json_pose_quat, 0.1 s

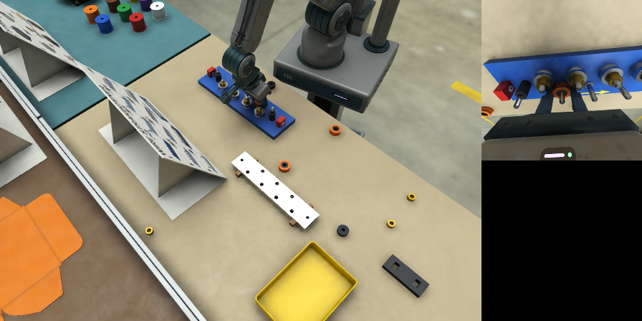R 357 -73 36, -33 9 -94, -24 -97 -1, 33. Base. Camera 1035 323 883, -45 -32 -83, -53 85 -4
{"arm": {"position": [0.357, -0.073, 0.036], "rotation": [0.025, -0.977, 0.117, 0.174], "gripper": 0.033}, "base": [0.000, 0.000, 0.000]}

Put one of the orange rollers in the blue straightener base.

{"arm": {"rotation": [0.025, -0.978, 0.117, 0.173], "gripper": 0.048}}
